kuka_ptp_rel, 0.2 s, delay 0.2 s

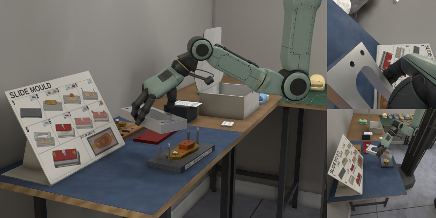R joints -18 -5 123 -3 -75 -34, 532 129 156, 29 -31 -91, 73 69 0, 97, tips 19 1 149, 31 120 151, 9 114 150, -14 52 67. Torso joints 760. Base. Camera 286 1601 545, 14 -96 -24, -99 -14 0

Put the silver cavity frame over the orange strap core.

PTP_REL {A1 -3.43, A2 -0.16, A3 0.03, A4 -7.32, A5 -2.77, A6 10.10}
GRIP(81.7)
